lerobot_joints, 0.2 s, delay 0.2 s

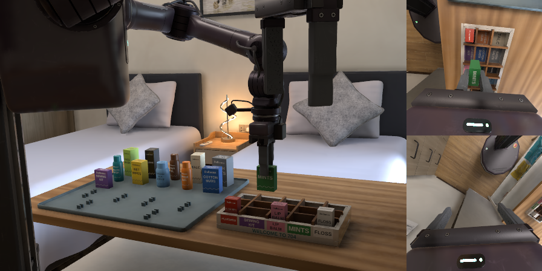R joints 26 134 -15 135 -71 39 126, 290 -385 404, 0 0 -100, 0 100 0, 110. L joints 86 44 -105 99 -73 -5 106, 463 201 152, 0 0 -100, 62 78 0, 23. Torso joints 880. Base. Camera 105 -828 448, 19 96 -19, 98 -20 -4
{"right_j1.pos": 26.2, "right_j2.pos": 133.9, "right_j3.pos": -14.7, "right_j4.pos": 135.2, "right_j5.pos": -70.8, "right_j6.pos": 38.7, "right_j7.pos": 126.0, "right_grip.pos": 100, "left_j1.pos": 86.1, "left_j2.pos": 44.3, "left_j3.pos": -104.7, "left_j4.pos": 99.1, "left_j5.pos": -73.3, "left_j6.pos": -5.5, "left_j7.pos": 106.0, "left_grip.pos": 21, "t1.pos": 880.4, "forward.pos": 0.0, "left.pos": 0.0, "turn_left.pos": 0.0}

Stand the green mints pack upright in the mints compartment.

{"right_j1.pos": 26.4, "right_j2.pos": 134.0, "right_j3.pos": -14.8, "right_j4.pos": 135.4, "right_j5.pos": -70.8, "right_j6.pos": 38.7, "right_j7.pos": 126.0, "right_grip.pos": 100, "left_j1.pos": 84.7, "left_j2.pos": 28.8, "left_j3.pos": -102.9, "left_j4.pos": 83.2, "left_j5.pos": -74.0, "left_j6.pos": -3.0, "left_j7.pos": 105.9, "left_grip.pos": 18, "t1.pos": 880.3, "forward.pos": -0.1, "left.pos": 0.1, "turn_left.pos": 0.0}
